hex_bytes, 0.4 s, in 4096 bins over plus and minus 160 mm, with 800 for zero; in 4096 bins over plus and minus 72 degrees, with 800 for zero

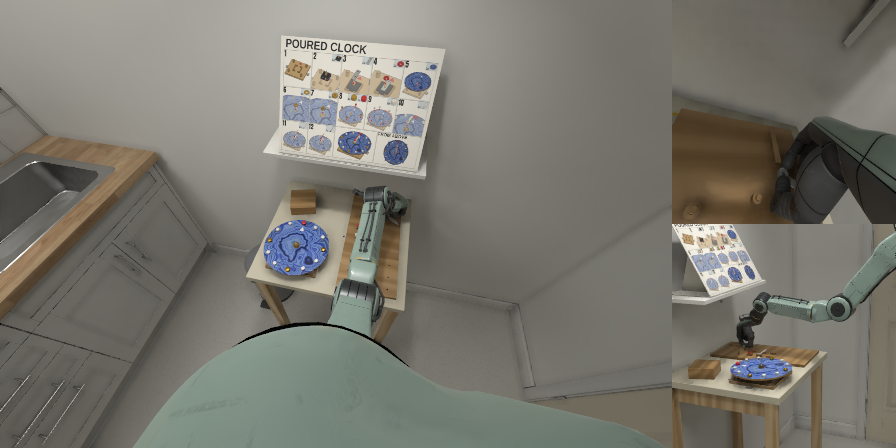R 208 811 653, 3 100 3, 72 -4 69, 4, tips 22 39 129, 24 71 131, 8 53 89, -13 48 80. Base. Head -17 53. Camera 822, 0 80 61, 100 0 0

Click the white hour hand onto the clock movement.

8008027E6800800800FFF81081E7E98147E57EA8007FF7CB8007FF7CE800800800800800
